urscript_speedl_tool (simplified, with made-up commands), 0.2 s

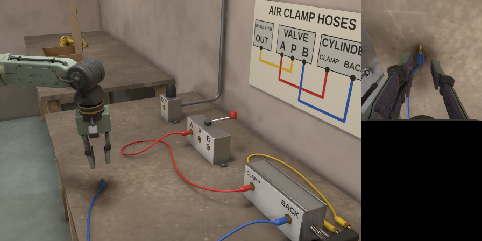R -224 489 856, 2 99 10, 98 -4 21, 29. Base. Camera 579, 0 40 92, 100 0 0

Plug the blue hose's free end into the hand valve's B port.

speedl(in_tool([-0.039, -0.005, 0.087, 0.08, 0.02, 0.05]), a=5)
rq_move(194)
set_base([0.000, 0.000, 0.00])
